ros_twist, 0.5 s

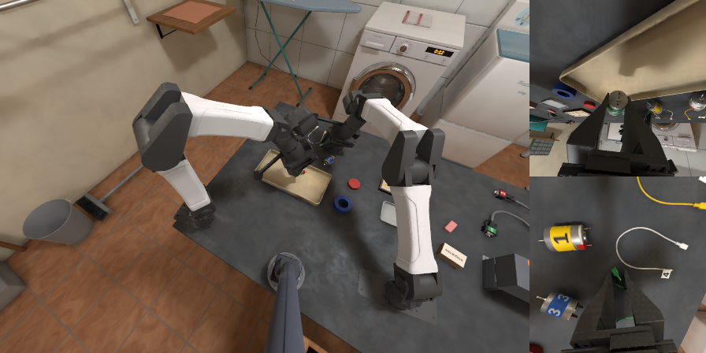R 523 2 15, 10 22 -97, 96 22 15, 20. L 306 70 66, 29 -43 -86, 80 60 -3, 27. Camera -95 25 632, 51 20 -84, 36 -93 0

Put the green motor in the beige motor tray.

right_twist: {linear: {x: -0.011, y: -0.005, z: 0.016}, angular: {x: -0.02, y: 0.05, z: 0.01}}
right_gripper: {position: 0.020}
left_twist: {linear: {x: -0.001, y: -0.001, z: -0.008}, angular: {x: 0.00, y: 0.00, z: 0.00}}
left_gripper: {position: 0.017}
